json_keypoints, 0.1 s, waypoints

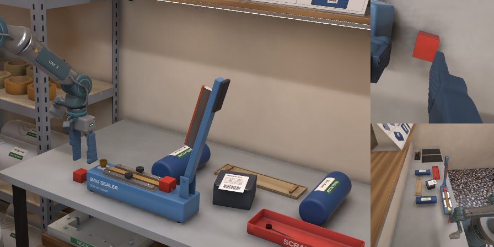R 466 -187 83, 0 -1 -100, 26 97 -1, 51. Base. Camera -1101 -1032 854, 90 28 -34, 31 -95 4
{"arm": {"points": [466.0, -185.9, 203.3, 456.5, -220.6, 83.5, 474.6, -152.5, 83.1]}, "base": [0.0, 0.0, 0.000]}

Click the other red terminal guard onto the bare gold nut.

{"arm": {"points": [466.0, -178.8, 189.0, 457.1, -213.1, 69.0, 474.6, -144.7, 69.0]}, "base": [-0.4, 0.8, 0.000]}
